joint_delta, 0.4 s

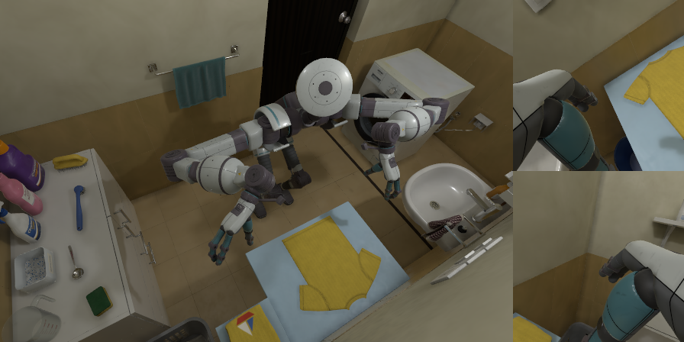R joints 137 90 -70 123 40 -107 94, 595 -640 1179, 46 -29 -84, 14 -91 39, 119, tips 21 -14 152, 30 130 154, 6 130 154. L joints 145 46 -79 131 79 -96 83, 596 80 1077, 0 0 -100, -100 0 0, 119, tips 22 14 152, 30 -130 154, 6 -130 154. Torso joints 284. Base. Camera 855 -763 2055, -48 32 -82, 48 88 6

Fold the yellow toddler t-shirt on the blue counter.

R500501500500500501500500t500500500i500500500m500500500 L500499500500500499500500 B498443500
